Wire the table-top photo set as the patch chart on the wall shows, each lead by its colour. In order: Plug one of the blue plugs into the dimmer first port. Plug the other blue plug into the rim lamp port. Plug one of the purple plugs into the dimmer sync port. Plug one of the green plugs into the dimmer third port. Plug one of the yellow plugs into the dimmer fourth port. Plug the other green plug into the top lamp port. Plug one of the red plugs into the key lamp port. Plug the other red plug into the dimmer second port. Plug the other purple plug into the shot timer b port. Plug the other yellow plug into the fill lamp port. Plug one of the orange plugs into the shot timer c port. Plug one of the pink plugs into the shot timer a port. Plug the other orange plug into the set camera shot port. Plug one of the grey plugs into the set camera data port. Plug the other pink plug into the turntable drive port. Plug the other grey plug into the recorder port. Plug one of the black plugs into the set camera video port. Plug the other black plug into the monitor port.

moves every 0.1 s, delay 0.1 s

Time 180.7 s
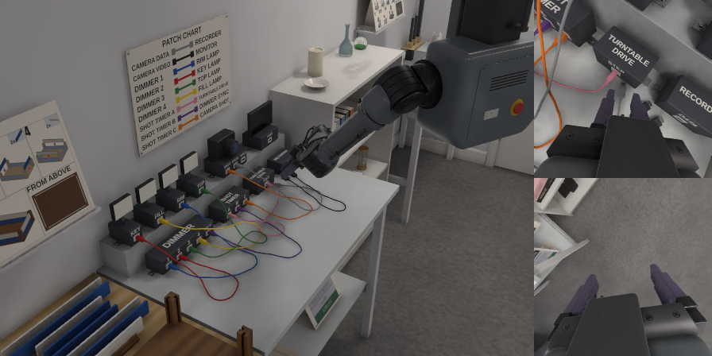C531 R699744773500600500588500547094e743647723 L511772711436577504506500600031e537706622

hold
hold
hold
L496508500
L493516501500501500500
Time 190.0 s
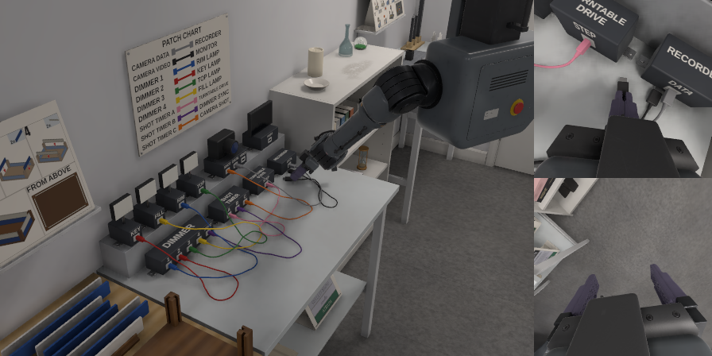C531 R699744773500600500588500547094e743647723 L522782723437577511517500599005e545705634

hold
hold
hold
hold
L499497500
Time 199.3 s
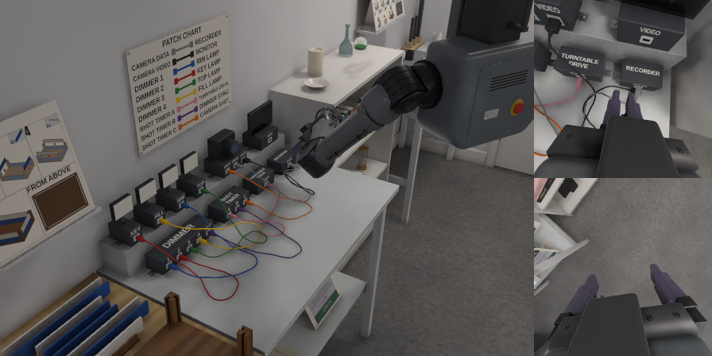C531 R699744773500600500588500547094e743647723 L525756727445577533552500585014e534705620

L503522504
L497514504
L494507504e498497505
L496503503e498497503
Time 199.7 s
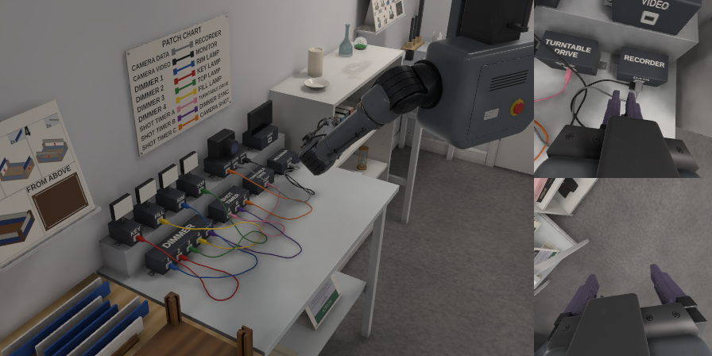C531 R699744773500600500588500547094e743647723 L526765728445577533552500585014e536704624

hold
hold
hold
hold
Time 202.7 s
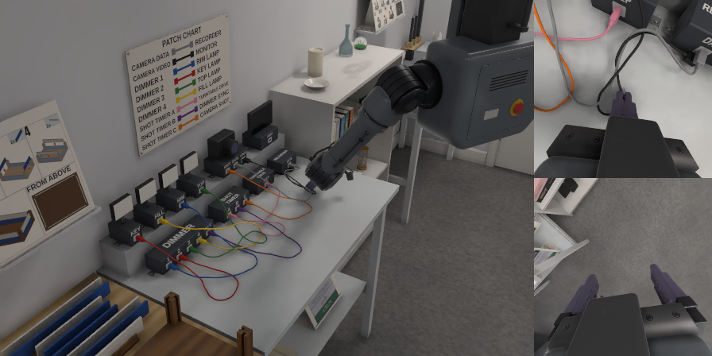C531 R699744773500600500588500547094e743647722 L537783704446583517530500595003e540711613

L509500498500515500500
L509499498500515500500e487492493
L510499498500515500500
L509500497500515500500
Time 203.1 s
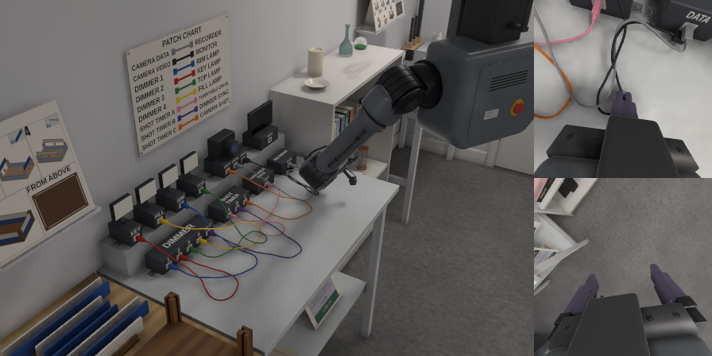C531 R699744773500600500588500547094e743647722 L541783703452583529551500586003e535709608

L508501496500515500500
L506500496500514500500
L506500496500514499500
L507500496500515499500
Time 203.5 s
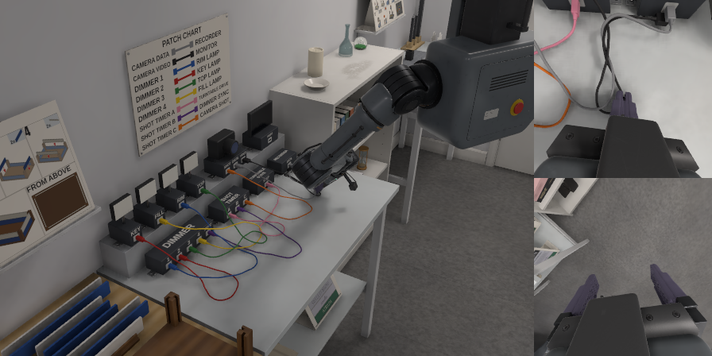C531 R699744773500600500588500547094e743647723 L544783701459583539569500572003e530705605

L507500495500515500500
L507500495500515500500
L507500496500514500500
L506500496500512500500
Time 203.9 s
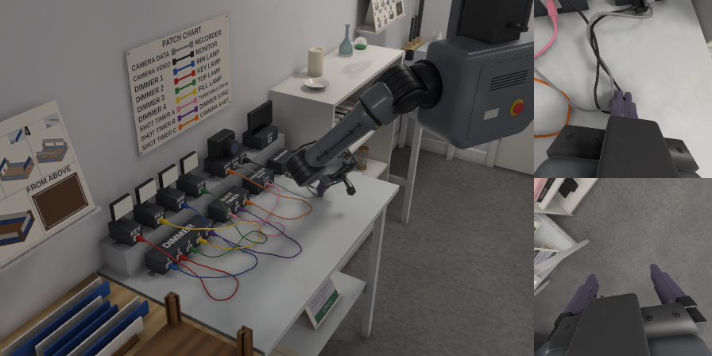C531 R699744773500600500588500547094e743647723 L547783699469583547584500555003e525701601

L504500497500509500500
L503500498500506500500
hold
hold
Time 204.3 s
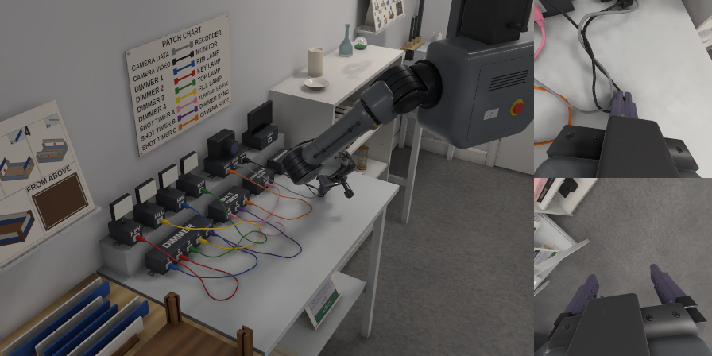C531 R699744773500600500588500547094e743647723 L549783698475583550590500544003e523698599

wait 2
L500501500500500500527
hold
L500500500
hold
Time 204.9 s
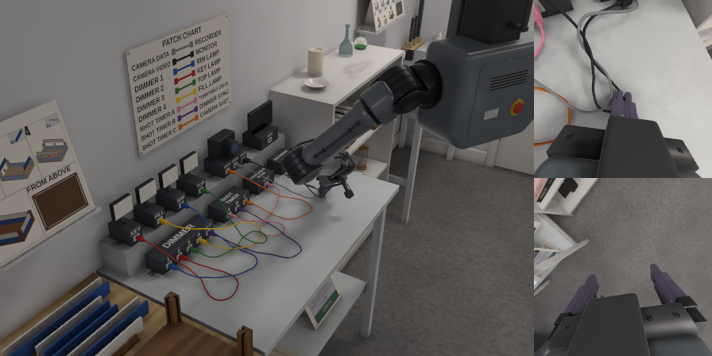C531 R699744773500600500588500547094e743647723 L549783698475583550590500544008e523698599

hold
hold
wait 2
L500489500e495495499
L499476501500500500485e493493497
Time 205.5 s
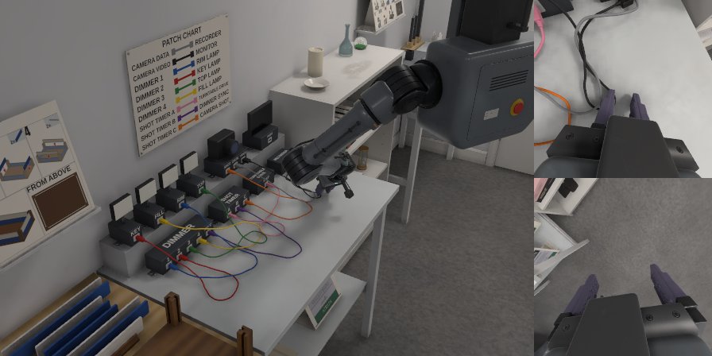C531 R699744773500600500588500547094e743647723 L549783698475583550590500544030e523698599

L493468506e494493497
L488467512499501500500e495494500
L477472522500505500500e494493506
L467481529500509500500e492490511
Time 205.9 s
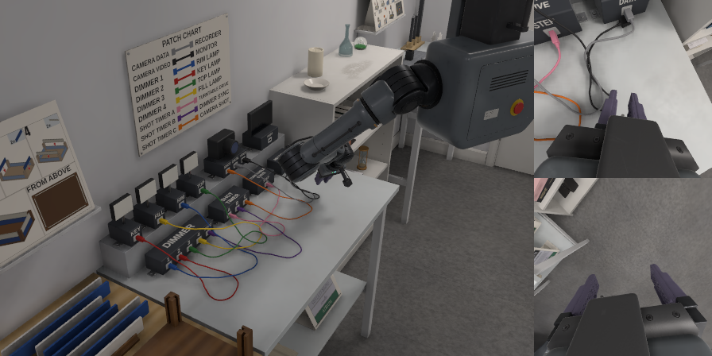C531 R699744773500600500588500547094e743647723 L546770701475583550590500544016e520695598

L463490531499514500500
L464497530499517499500
L465501528500517499500
L468501526500516500500
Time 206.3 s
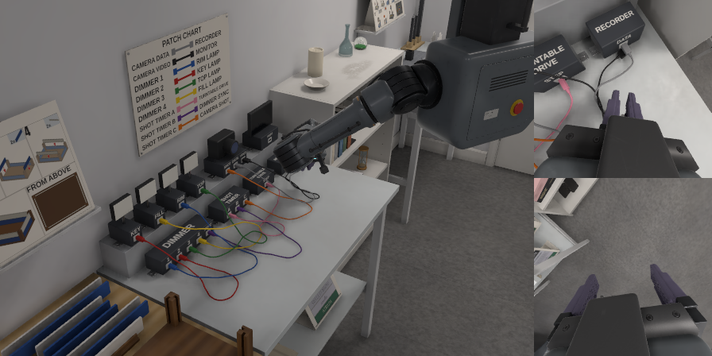C531 R699744773500600500588500547094e743647722 L531765714486583554597500525015e516691604

L476502521500512500500
L486503516501507500500
L494505511500503500500
L498505509500501500500
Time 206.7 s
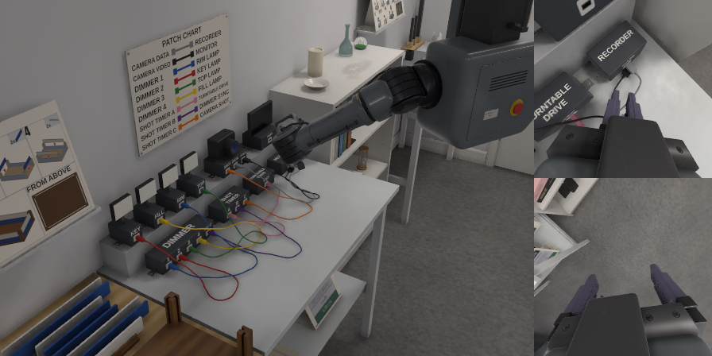C531 R699744773500600500588500547094e743647723 L520766724496583556600500507015e516688612

L499502506
hold
L500501500
hold
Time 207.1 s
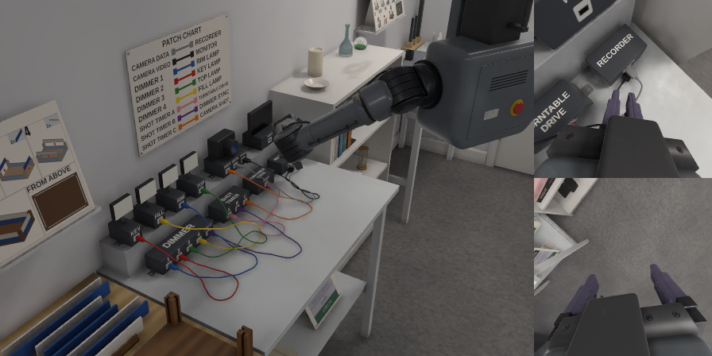C531 R699744773500600500588500547094e743647723 L519767726497583556600500506015e517689614

hold
hold
L498501501500503500500
L497502502500507500500
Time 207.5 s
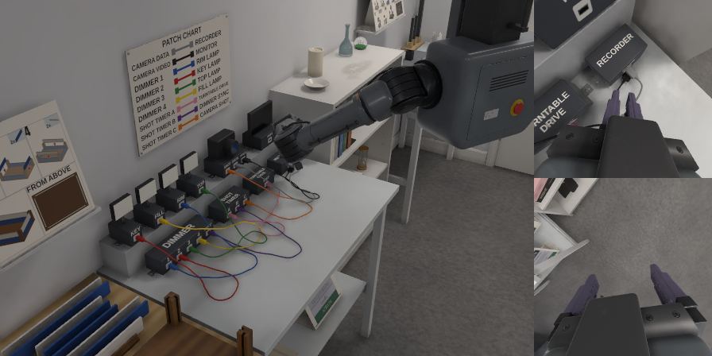C531 R699744773500600500588500547094e743647723 L519768726497583556600500506015e517689614

L495502503500509500500
L495504503500509500500
L495507504500509500500
L496511503500508500500
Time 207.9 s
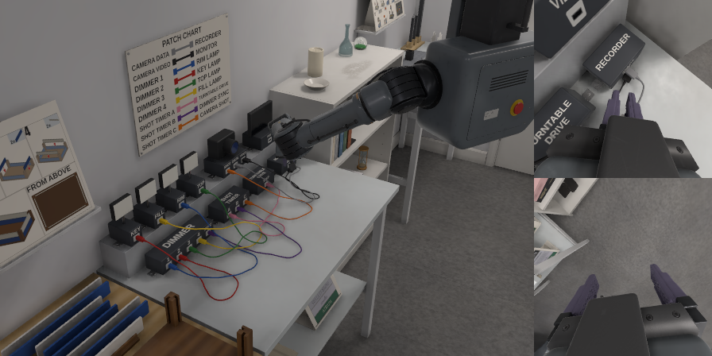C531 R699744773500600500588500547094e743647722 L517769727503583556600500494015e517688617

L498516502
L499521500
L500521499
L500517500
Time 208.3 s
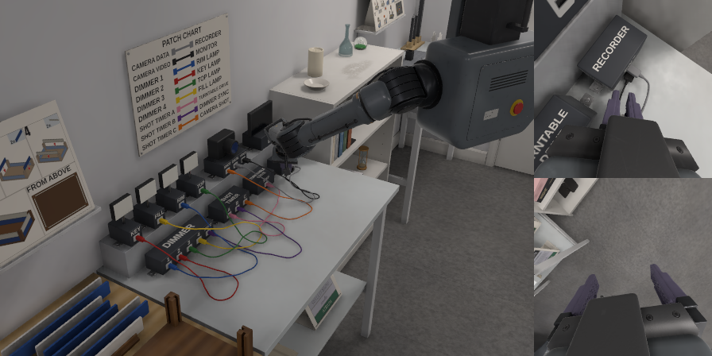C531 R699744773500600500588500547094e743647723 L516776728508583555599500486015e519689621

L500513500
L500511500e503500505
Le501499504
L499501500
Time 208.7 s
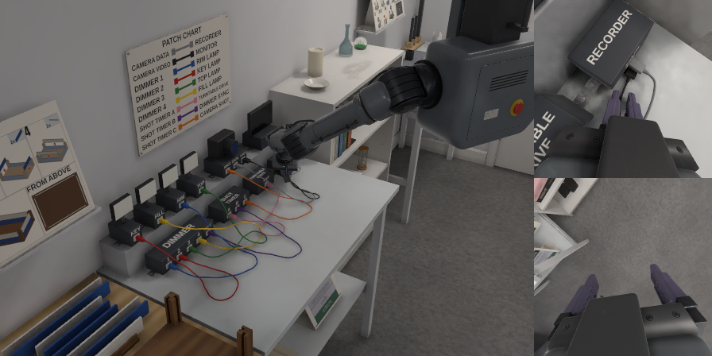C531 R699744773500600500588500547094e743647723 L516782728508583555599500487015e522691623

hold
L500500500500500500485
hold
hold
hold
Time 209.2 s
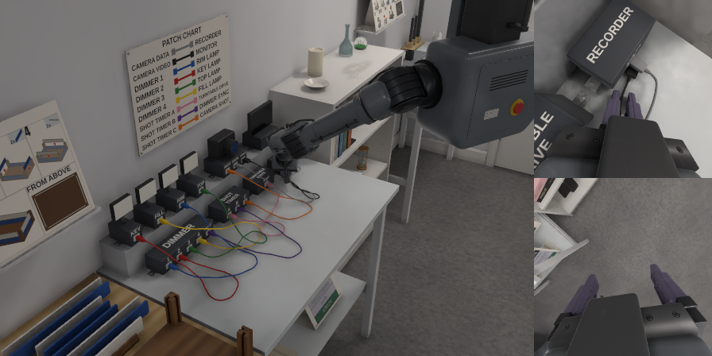C531 R699744773500600500588500547094e743647723 L516783728507583556599500487015e522691623

hold
hold
L501500499
L504500493500498500500
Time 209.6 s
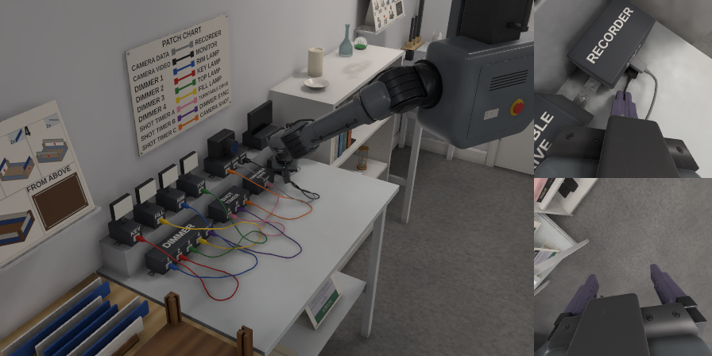C531 R699744773500600500588500547094e743647723 L516783728507583556599500487002e522691623

L506500486500496500500
L509500482500494500500
L510500483500493500500
L512500485500493500500
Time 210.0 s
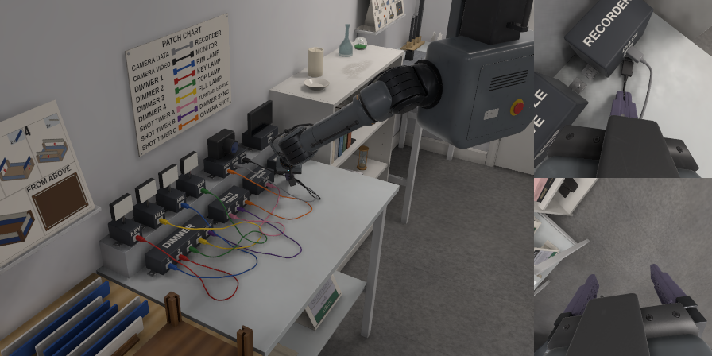C531 R699744773500600500588500547094e743647723 L519782722503583556600500494002e520692616

L512500485500493500500
L512501486500494500500
L510501488500495500513
L506500494500497500500
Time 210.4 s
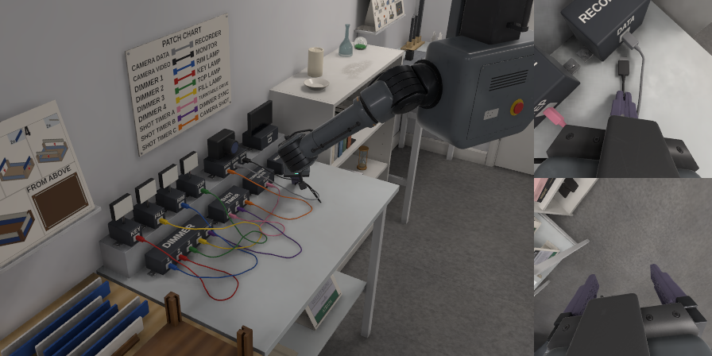C531 R699744773500600500588500547094e743647723 L524783716498583556600500504002e520694608

hold
hold
L500500499
hold
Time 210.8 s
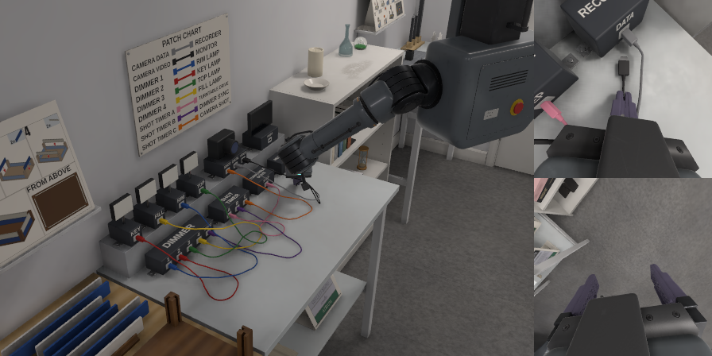C531 R699744773500600500588500547094e743647723 L525782715497583556600500505002e520694607

hold
hold
hold
hold
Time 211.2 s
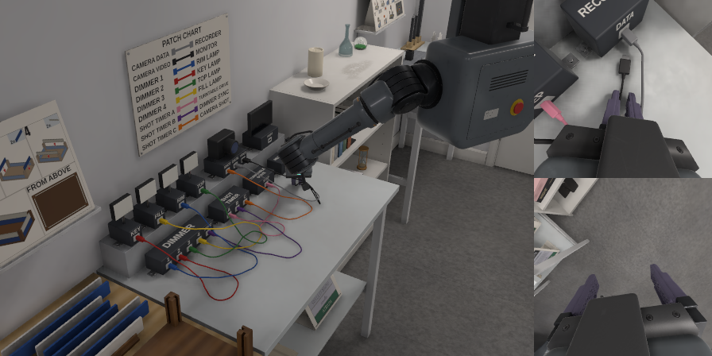C531 R699744773500600500588500547094e743647723 L525783715497583556600500505015e520694607

L500499500500500500523
L500494503
L500489507500501500500
L499491514500502500500
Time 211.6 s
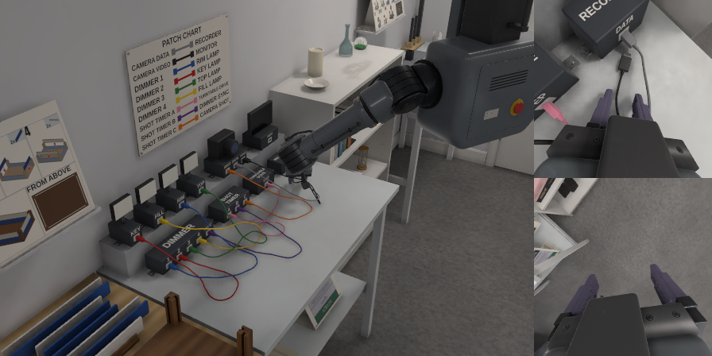C531 R699744773500600500588500547094e743647723 L525781716497583556600500505038e520694607

L498497520500503500500
L499500521500503500500
L499500517500502500500
L499500510
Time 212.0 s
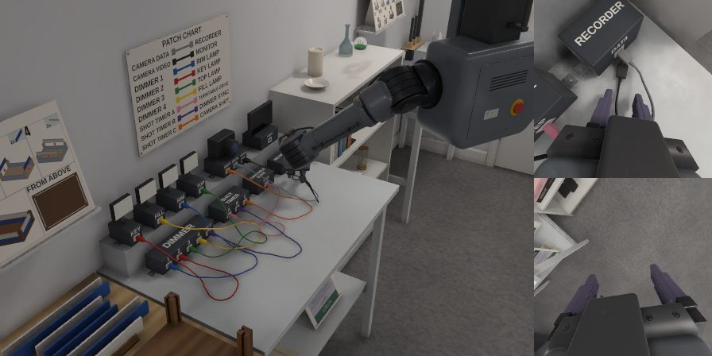C531 R699744773500600500588500547094e743647723 L525779724499583556600500501038e521694614

hold
hold
hold
hold
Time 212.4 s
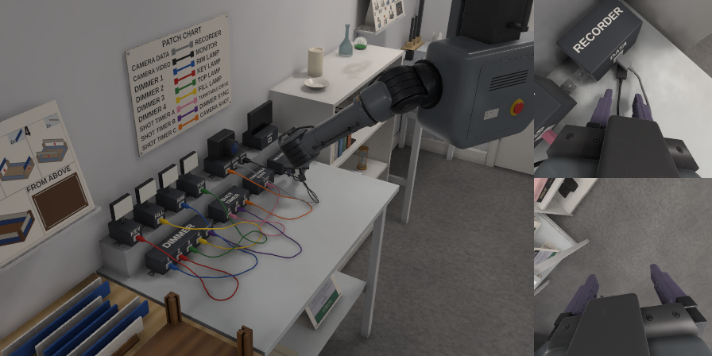C531 R699744773500600500588500547094e743647723 L524779726499583556600500501038e522694616

hold
hold
L496497504500498500477
L492494509500496500500e499496508
L494495514500495500500
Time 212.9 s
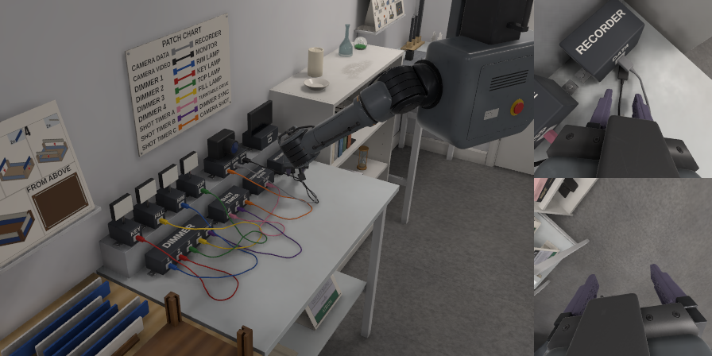C531 R699745773500600500588500547094e743647723 L523779727498583556600500503038e522694617

L498498516500495500500
L502500515500496500500
L502501513500497500500
L501501507
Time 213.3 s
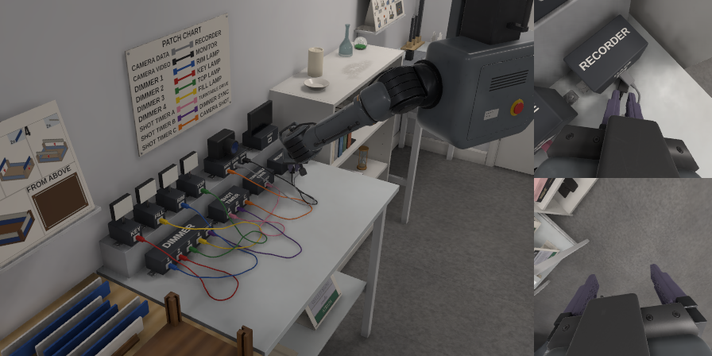C531 R699744773500600500588500547094e743647723 L523778734495583556600500509015e524694623

L500500502
hold
hold
hold
L499503500500501500500
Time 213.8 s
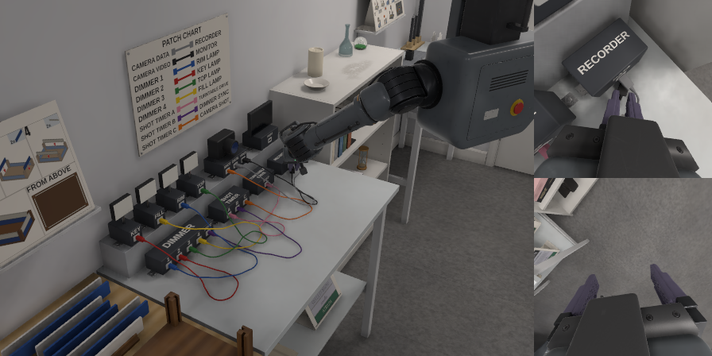C531 R699744773500600500588500547094e743647723 L523778735494583556599500510015e525694625

L498507500500503500500
L499508501500503500500
L499507501500503500500
L499507500
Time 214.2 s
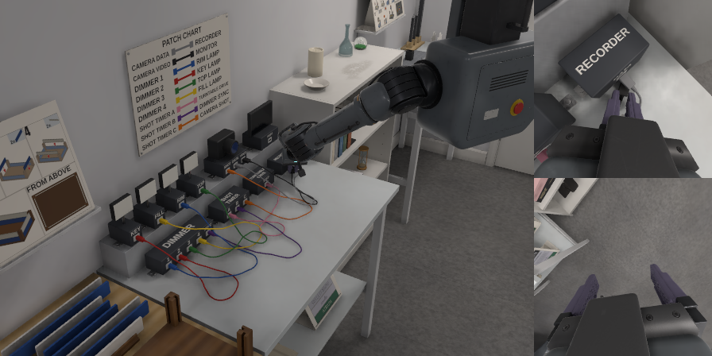C531 R699744773500600500588500547094e743647723 L522780735496583556600500507015e526694626

L500507500
hold
hold
L499500500
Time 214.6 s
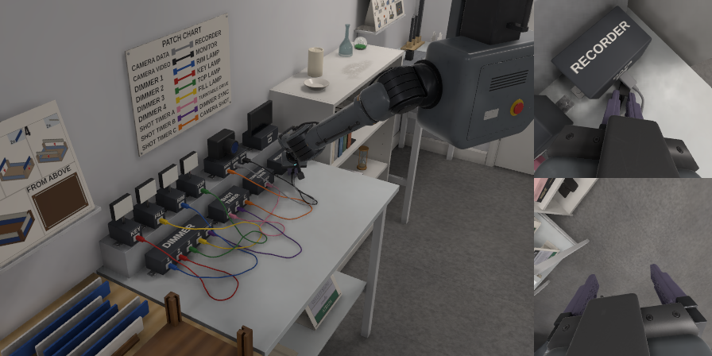C531 R699744773500600500588500547094e743647723 L522783735497583556600500505015e527695627

L499500500500500500485
hold
hold
hold
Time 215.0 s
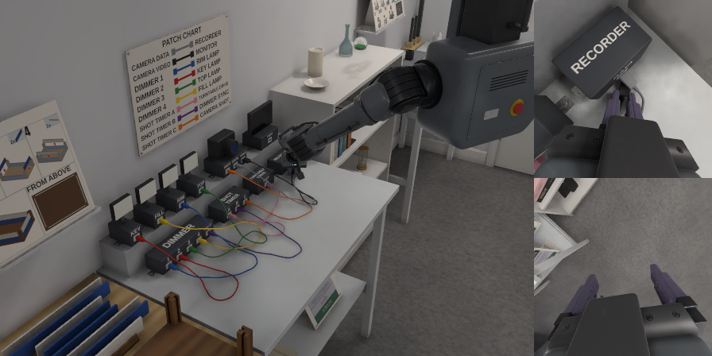C531 R699744773500600500588500547094e743647723 L522783735497583556600500505015e527695627

hold
hold
L500501495500498500500
L500501486500496500500
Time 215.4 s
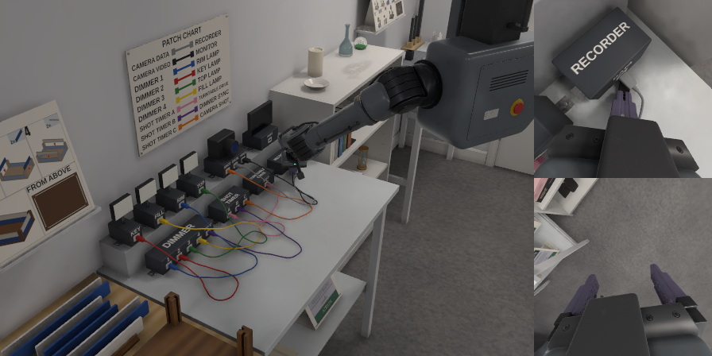C531 R699744773500600500588500547094e743647723 L522783735497583556600500505002e527695627

L500501478500495500500
L500501475500494500500
L500502477500494500500
L500500483500494500500
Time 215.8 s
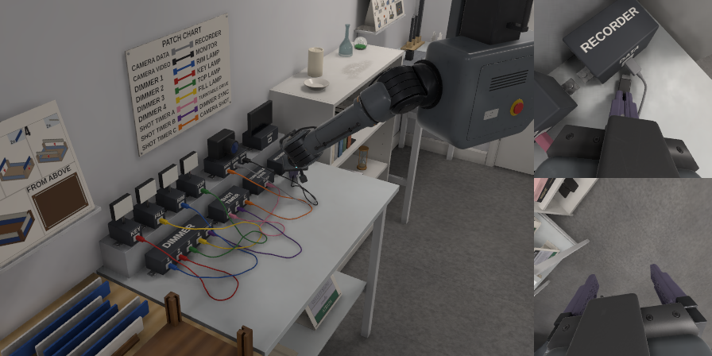C531 R699744773500600500588500547094e743647723 L522783728493583556599500512004e524696618

L499499490500494500500
L498499499500495500500
L498500504500495500500
L498500506500495500500
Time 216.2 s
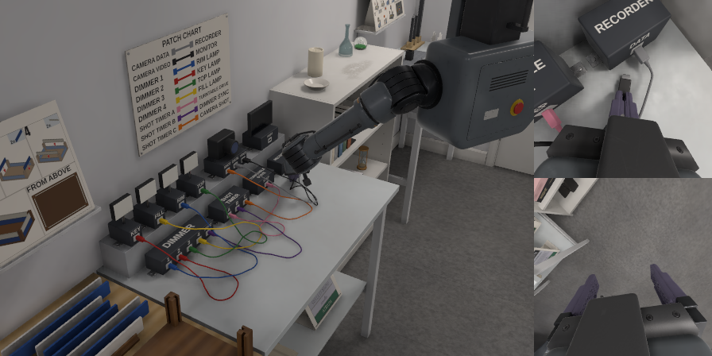C531 R699744773500600500588500547094e743647723 L521783722488583555598500521004e523697613

L497500505500495500500
L497500505500494500500
L498500505500494500500e502500507
L498500505500495500500
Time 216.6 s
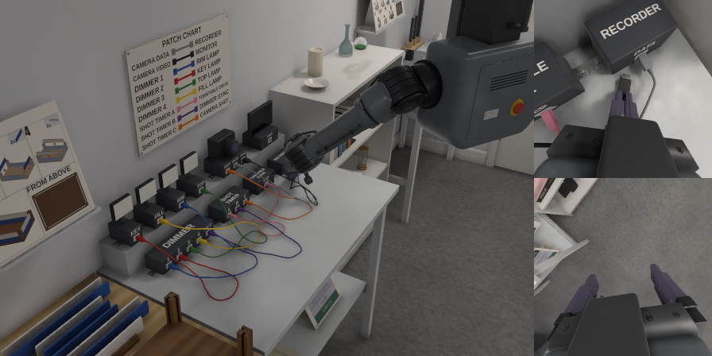C531 R699744773500600500588500547094e743647723 L520783725483583553596500530004e525698615

L498500504500497500529
L499500501
hold
hold
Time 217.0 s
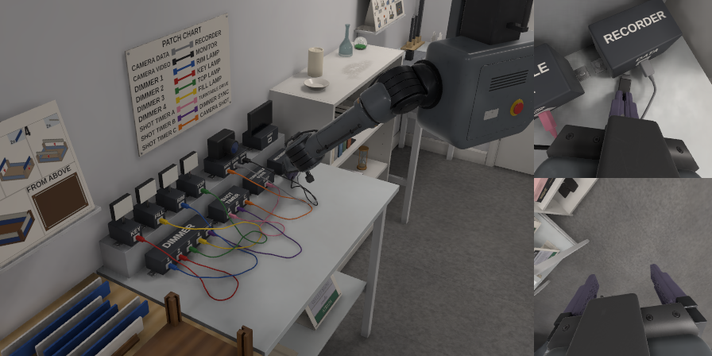C531 R699744773500600500588500547094e743647723 L519783726481583553594500534010e526698617

hold
hold
L500497500
L500492501
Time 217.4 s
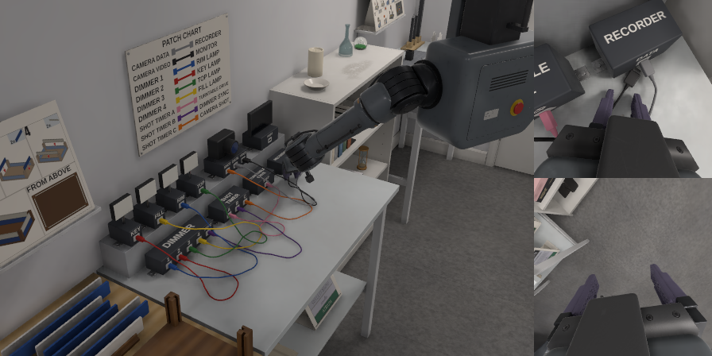C531 R699744773500600500588500547094e743647722 L519783726481583553594500534033e526698617

L499491503500501500500
L497494506500503500500
L496498508500504500500
L497500508500504500500
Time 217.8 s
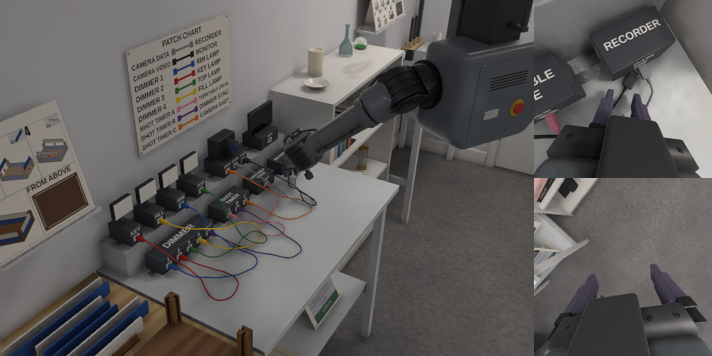C531 R699744773500600500588500547094e743647722 L519780727482583553595500532033e525697618

L498500506500503500500
hold
hold
L500500500
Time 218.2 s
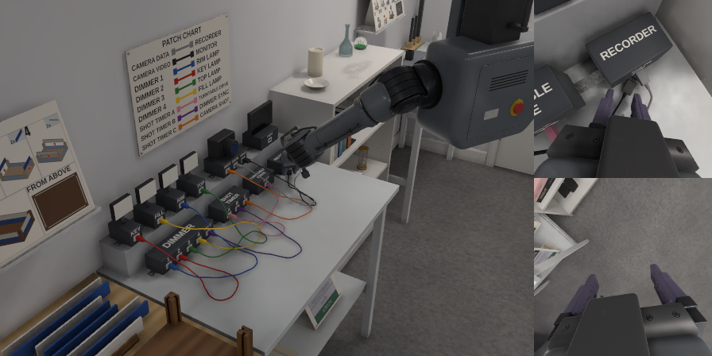C531 R699744773500600500588500547094e743647723 L518780730484583554596500528033e525696620

hold
hold
L500500500500500500481
hold
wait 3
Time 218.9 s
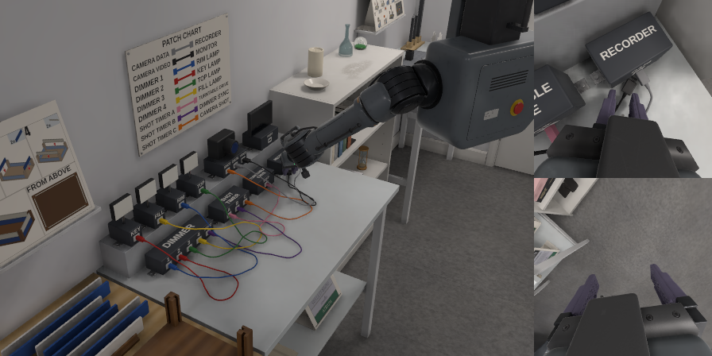C531 R699744773500600500588500547094e743647722 L518780730484583554596500528019e525696620

hold
L500500500500502500500
L500500501500505500500
L500500502500509500500
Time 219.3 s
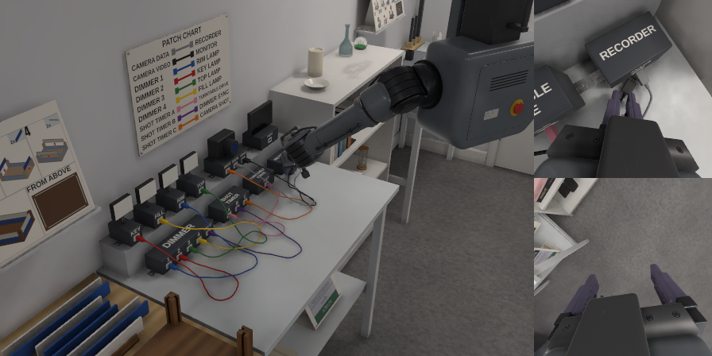C531 R699744773500600500588500547094e743647722 L518780730485583554596500528014e525696620

L501500503500512500500
L501500504500513500500
L501501503500514500500
L501501503500513500500
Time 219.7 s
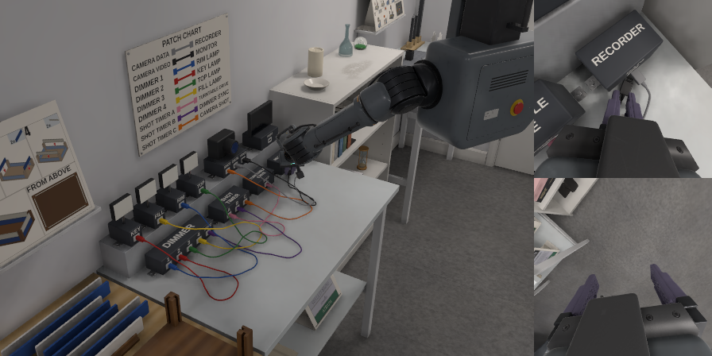C531 R699744773500600500588500547094e743647722 L518780731494583556599500511014e524694622

L501502502500509500500
L501504501500506500500
L501508500
L500507500
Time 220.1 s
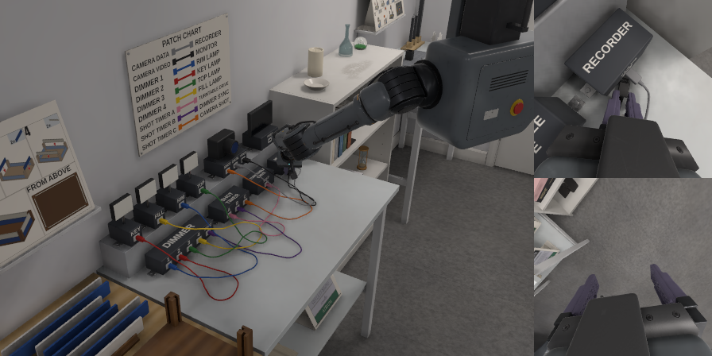C531 R699744773500600500588500547094e743647722 L519781732502583556600500495014e524693625

L501504500
hold
hold
L500500500500500500485
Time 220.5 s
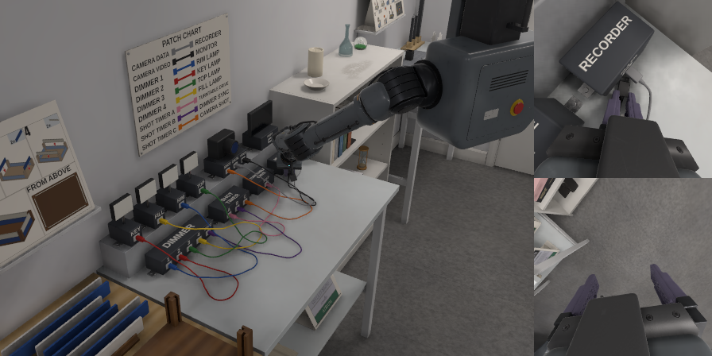C531 R699744773500600500588500547094e743647722 L519783732503583556600500495014e525693625

hold
hold
hold
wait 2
L500498497
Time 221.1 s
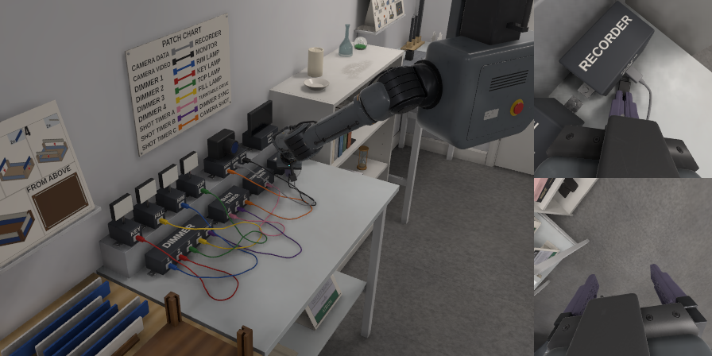C531 R699744773500600500588500547094e743647722 L519783732503583556600500495004e525693625

L501495491
L502488490500499500500
L501479495500498500500
L501472500500497500500e489489493
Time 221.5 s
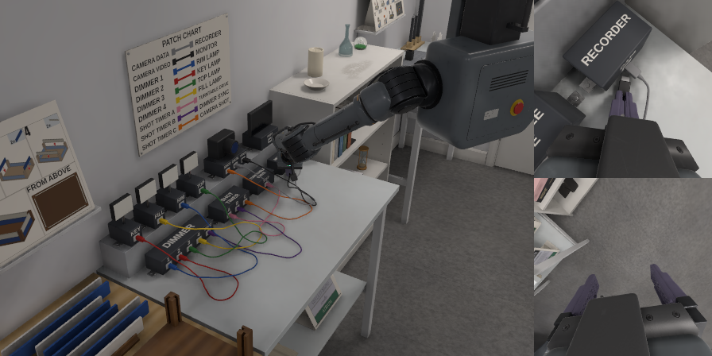C531 R699744773500600500588500547094e743647723 L519780729502583556600500496004e522693621

L501466503500497500500
L499467506500495500500
L496472510500492499500
L494482514500490499500
